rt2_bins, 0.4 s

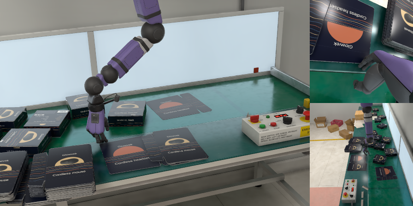R -146 -63 29, 17 57 -80, -23 -77 -60, 39, tips 15 20 122, 23 74 123, 6 75 123, -9 31 79, -18 32 70. Base. Camera 25 -1637 822, 3 92 -39, 100 -5 -5

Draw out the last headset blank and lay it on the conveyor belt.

0 132 102 128 128 128 128 142 128 128 128 128 129 128 128 128 128 128 128 128 128 128 128 128 128 128
